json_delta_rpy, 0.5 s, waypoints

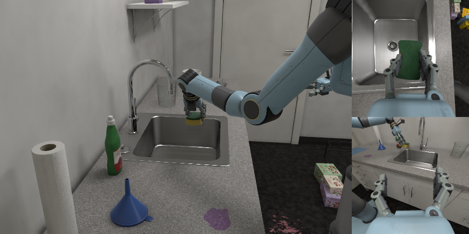R 466 -352 1114, 40 90 -15, 91 -41 3, 104. L 626 154 1060, 36 -46 -81, -75 -66 5, 41. Camera -293 953 1537, 74 -56 -37, -60 -80 -1

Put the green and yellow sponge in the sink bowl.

{"right": {"position": {"x": 0.1, "y": 0.3, "z": -1.2}}, "left": {"position": {"x": -0.6, "y": 0.9, "z": -2.5}, "rotation": {"roll": 0.0, "pitch": -0.1, "yaw": 0.2}, "grip": 0.38}}
